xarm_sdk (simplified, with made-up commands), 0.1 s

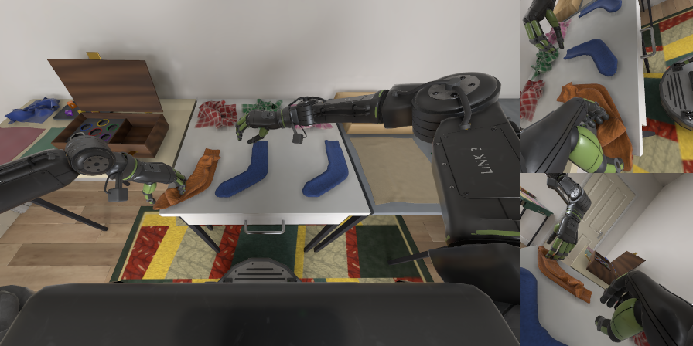R 539 50 864, 5 53 -85, 8 84 53, 21, tips 15 29 124, 21 65 125, 4 65 125, -12 65 122, -27 67 109. L 347 290 809, -13 20 -97, -57 79 23, 68, tips 15 -6 125, 21 -89 126, 4 -89 125, -12 -88 122, -27 -86 110. Base. Head 0 55. Camera 94 2 1292, 57 0 -82, 0 -100 0
right.set_servo_cartesian([538.5, 50.4, 863.7, 147.8, 0.2, 174.5])
right.set_gripper_position(189)
right.move_thumb(14.6, 28.5, 124.1)
right.move_index(21.0, 64.5, 124.9)
right.move_middle(4.0, 65.2, 125.0)
right.move_ring(-12.5, 65.4, 121.6)
right.move_little(-27.5, 67.1, 109.1)
left.set_servo_cartesian([347.1, 289.5, 809.1, 166.5, 0.5, -144.5])
left.set_gripper_position(599)
left.move_thumb(15.1, -6.1, 124.7)
left.move_index(20.9, -88.6, 125.6)
left.move_middle(3.9, -88.8, 125.4)
left.move_ring(-12.4, -87.8, 121.9)
left.move_little(-27.1, -86.4, 110.0)
base.move(0.0, 0.0, 0.0)
head.move(-0.1, 55.0)

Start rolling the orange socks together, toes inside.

right.set_servo_cartesian([538.3, 50.4, 863.5, 147.8, 0.2, 174.5])
right.set_gripper_position(190)
right.move_thumb(14.6, 28.3, 124.1)
right.move_index(21.0, 64.6, 124.9)
right.move_middle(4.1, 65.5, 125.2)
right.move_ring(-12.5, 65.6, 121.7)
right.move_little(-27.3, 67.0, 109.0)
left.set_servo_cartesian([346.1, 291.6, 810.9, 163.5, 0.4, -144.5])
left.set_gripper_position(584)
left.move_thumb(15.2, -6.4, 124.8)
left.move_index(21.0, -87.4, 125.3)
left.move_middle(3.9, -88.2, 125.6)
left.move_ring(-12.4, -87.3, 121.9)
left.move_little(-27.6, -89.2, 109.1)
head.move(-0.3, 55.1)
